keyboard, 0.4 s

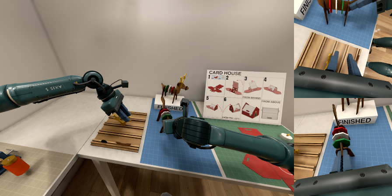R 107 340 335, -9 64 76, 99 1 12, 3. L -91 308 343, 50 86 0, -3 2 -100, 25. Base. Camera 431, 0 52 86, 100 0 0

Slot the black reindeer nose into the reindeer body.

R> x3 L> a84 f4 s37 e5 j10 z4
